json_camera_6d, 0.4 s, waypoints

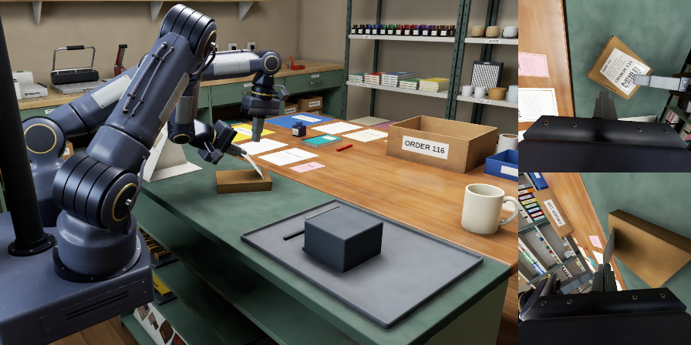R -51 -57 1274, 66 26 71, -56 80 22, 0. L -9 -105 1328, -14 95 27, -79 5 -61, 0. Base. Camera 481, -2 -94 -34
{"right": {"position": [-0.051, -0.057, 1.274], "rotation": [0.510, 0.538, -0.671, -0.556, 0.801, 0.220], "gripper": 0.000}, "left": {"position": [-0.009, -0.105, 1.328], "rotation": [0.596, 0.299, -0.745, -0.790, 0.051, -0.611], "gripper": 0.000}, "base": [0.000, 0.000, 0.000]}

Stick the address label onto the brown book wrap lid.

{"right": {"position": [-0.079, -0.031, 1.280], "rotation": [0.507, 0.538, -0.673, -0.557, 0.801, 0.221], "gripper": 0.000}, "left": {"position": [-0.014, -0.052, 1.328], "rotation": [0.596, 0.299, -0.745, -0.790, 0.053, -0.611], "gripper": 0.000}, "base": [0.000, 0.000, 0.000]}
